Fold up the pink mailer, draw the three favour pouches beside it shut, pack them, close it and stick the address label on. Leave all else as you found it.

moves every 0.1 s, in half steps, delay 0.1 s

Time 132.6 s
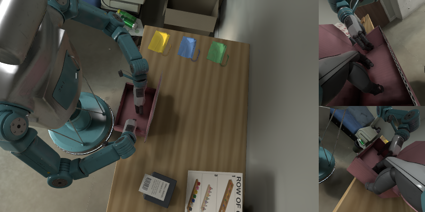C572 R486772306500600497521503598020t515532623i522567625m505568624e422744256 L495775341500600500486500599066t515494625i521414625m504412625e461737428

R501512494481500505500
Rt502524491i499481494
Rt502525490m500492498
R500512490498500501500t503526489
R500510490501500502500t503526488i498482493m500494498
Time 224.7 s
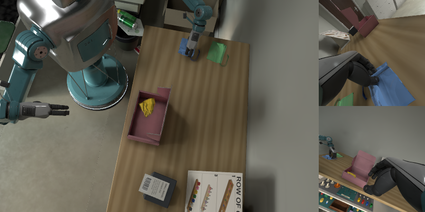C572 R424711313544585528589461478031t515524624i521570625m504570625e359746319 L560775421500600500522500598011t515467625i521443626m504440625e529733502

Lt500495500i500507499m500505500
Lt500494500i500507498m500505500
Lt500494500m500505500
Lt500498499m500506499
L500506500500502500500i499502499m500506499
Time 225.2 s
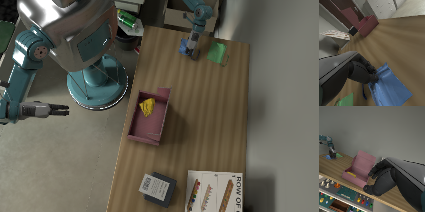C572 R424711313544585528589460478031t515524624i521570625m504570625e359746319 L560775421500600500522500598000t515463626i522449626m504446626e529733502

Lt501489497i499505498m500503498
L500504500500500500500t502475491i498514494m500506496
Lt504463483i497522489m500509494
Lt505461480i497525487m501512493
hold
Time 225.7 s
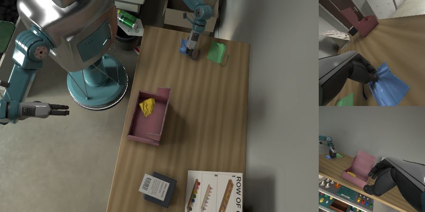C572 R424711313544585528589460478031t515524624i521570625m504570625e360746319 L560775421500600500522500598000t514461625i521448626m503449625e529733502

hold
hold
L498494501
L497484500
L500476500
L500468500
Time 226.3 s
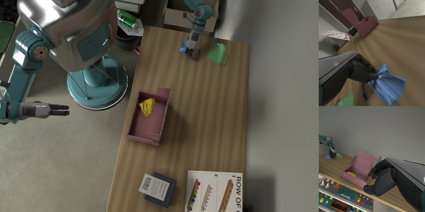C572 R424711313544585528589461478031t515524624i521570625m504570625e359746319 L560774421500600500522500598000t514459625i522448626m503451624e529733502

L502440499i496526486
L502420499
L500440500t506464480
L498478501
hold
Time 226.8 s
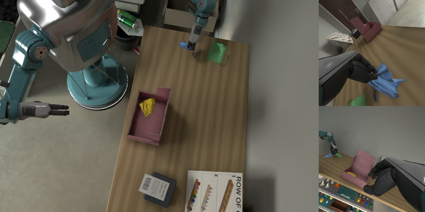C572 R424711313544585528589460478031t515524624i521570625m504570625e359746319 L560760420500600500522500598000t514459624i522448626m503450625e532729501

hold
hold
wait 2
R537514525510498503500 L502456499
R572528548520494507500 L499412498
R590534559526492508500 L491394502
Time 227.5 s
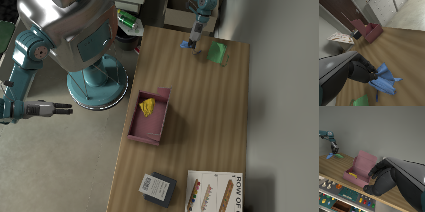C572 R429713317543584532590463478031t515524624i521570625m504570625e360746319 L560754420500600500522500598000t514459624i522448626m503450625e532728501

R590534559526492508500 L478398504
R592534561526492508500 L456408506
R592534561526494508500e531496481 L436420506498500501500
R592534561526494505500 L421436495492500503500
R592534561526494505500 L416448479485498504500
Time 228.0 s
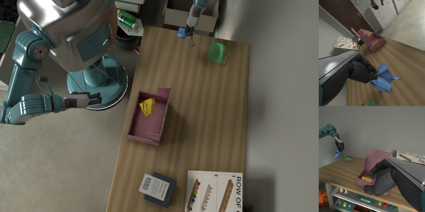C572 R452722333533578554594476477031t515524624i521570625m504570625e364744316 L550730421500600499522501598000t514459624i522448626m503450625e535721499

R592536561526492508500 L418462459475498507500
R592536561526492508500e588530496 L422472444468496507500e494508509
R593534562528494507500 L427482435463496508500e494516505
R593534562528494507500 L429484431462496509500e496524495
R592536561525494506500 L431486429462498509500
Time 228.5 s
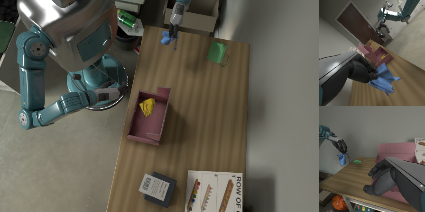C572 R475730350523564573597489480031t515524624i521570625m504570625e383750314 L529721407496597474518526595000t514459624i522448626m503450625e534721501

R592536561525494506500 L433488428462496509500
R593536562526494508500 L437488427460496508500
R588534559523494507500 L444488430463496508500
R556522538515496503500 L466492453475498507500
R521508514506500501500
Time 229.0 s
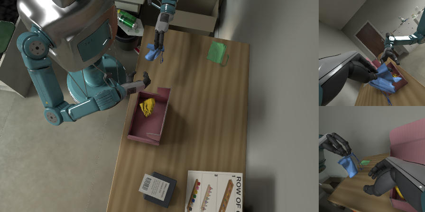C572 R497739366513548587599500485031t515524624i521570625m504570625e406758322 L513718388491583445513555582000t514458624i522448626m503450625e535730494

L498498497
hold
hold
hold
hold
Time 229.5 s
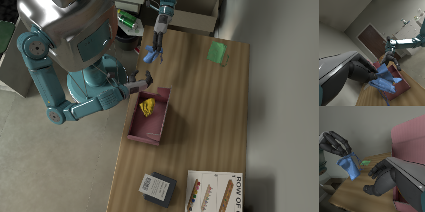C572 R498739367513547587599500485031t515524624i521570625m504570625e408759324 L513717387491582443512557581000t513458624i522448626m503450625e534732492

L501502502
hold
hold
hold
Li496526487
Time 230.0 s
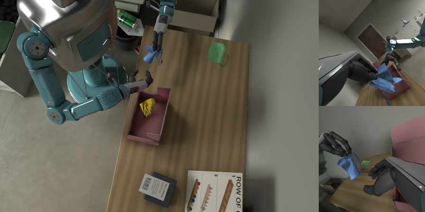C572 R498739367514547587599500485031t515524624i521570625m504570625e408759324 L513718387491582443512558581000t513458624i522449626m503450625e534732492

hold
hold
Lt507463481
hold
Lm502512494
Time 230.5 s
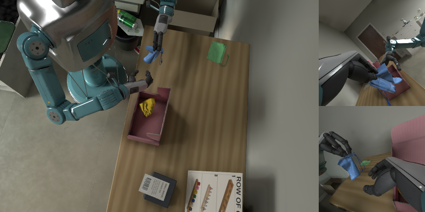C572 R498739367514547587599500485031t515524624i521570625m504570625e408759324 L513717387491582443512557581000t513458624i522449626m503450625e534732492

Lt507463480i496526486
hold
L500500500
hold
hold
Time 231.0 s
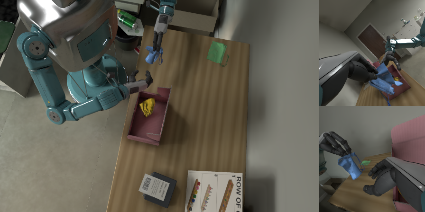C572 R498739367514547587599500485031t515524624i521570625m504570625e408759324 L513718387491582443512557581000t513458625i522449626m505449626e534732492

hold
hold
hold
hold
hold
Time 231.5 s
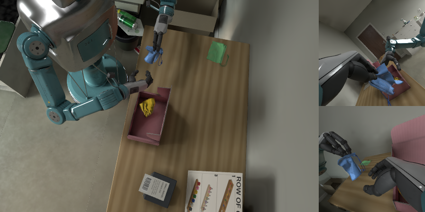C572 R498739367514547587599500485031t515524624i521570625m504570625e408759324 L513718387491582443512557581000t513458625i522450626m506448626e534732492

hold
hold
hold
hold
hold
hold
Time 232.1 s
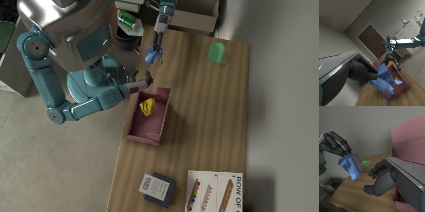C572 R498739367514547587599500485031t515524624i521570625m504570625e408759324 L513718387491582443512557581000t513458625i522450626m506448626e534732492

hold
R507500502
R538502517
R571504531
R590504539
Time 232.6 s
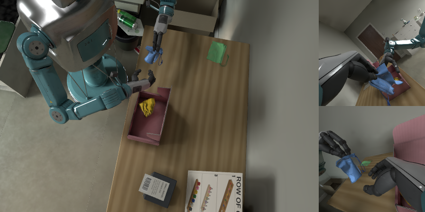C572 R503739369513547587599500485031t515524624i521570625m504570625e411758324 L513717387491582443512557581000t513458625i522450626m506448626e534732492

R588504543
R566510543e553488523
R540516542e527492509
R519518538e509498506
R509518536e502502503
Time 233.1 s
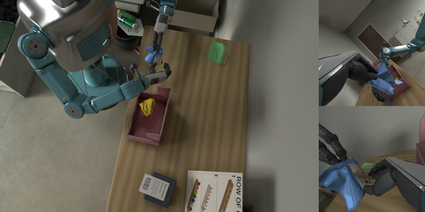C572 R520742380513547587599500485031t515524624i521570625m504570625e426756330 L513718387491582443512557581000t513458625i522450626m506448626e534732492

R503512523
hold
hold
Rt500503500i500497500m500497500
Rt500505500i500495500m500495500
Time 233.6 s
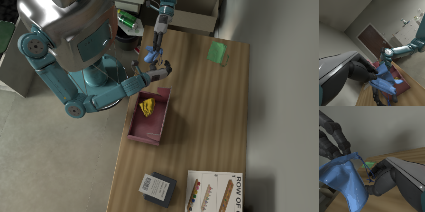C572 R520744384514547587599500485031t515524624i521570625m504570625e427756331 L513717387491582443512557581000t513458625i522450626m506448626e534732492

Ri500495500m500495500
Rt500504500i500495500m500495500
Rt500503500i500495500m500495500
Rt500503500i500495500m500495500
Rt500503500i500495500m500495500
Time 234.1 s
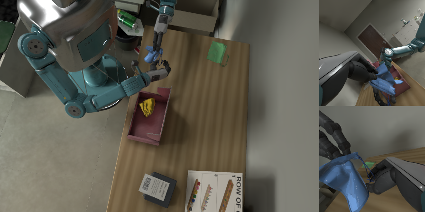C572 R520744384514547587599500485017t515530624i521562626m504562625e427756331 L513717387491582443512557581000t513458625i522450626m506448626e534732492

Rt500504500i500494500m500495500
Rt500504500i500494500m500495500
Rt500504500i500494500m500495500
Rt500504501i500494500m500495500
Rt500504500i500494499m500494500
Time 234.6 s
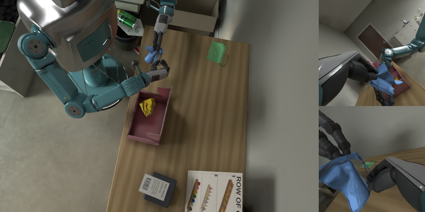C572 R520744384514547587599500485004t515535624i521553626m504554626e427756331 L513718387491582443512557581000t513458625i522450626m506448626e534732492

Rt500505500i500494499m500494500
Rt500506500m500495500
hold
Rt500507499
Rt500508499m500499499
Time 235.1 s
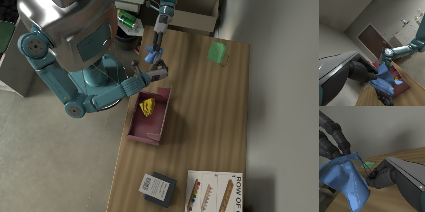C572 R520744384514547587599500485000t515540625i521547625m504548626e427756331 L513718387491582443512557581000t513458625i522450626m506448626e534732492

Rt501509497i499495498m500497498
Rt503522490i498486493m501492495
Rt505534482i496478488m501489493
Rt506536480i497476487m501489493
hold
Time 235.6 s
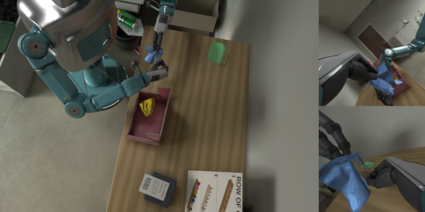C572 R520744384514547587599500485000t513543624i521547625m505546625e427756331 L513718387491582443512557581000t513458625i522450626m506448626e534732492

hold
hold
hold
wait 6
R485482477484500502500
R468466451469500506500
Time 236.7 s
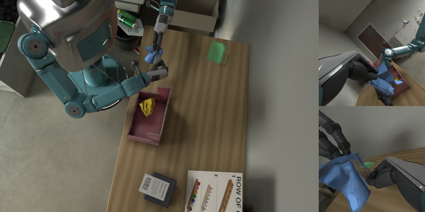C572 R520744384513548587599500485000t513545624i521546624m504546624e427756331 L513718387491582443512557581000t513458625i522450626m506448626e534732492

R460456440462500506500
R459458443460500508500
R464458449459500506500
R468460454459500506500
R471462459460498508500
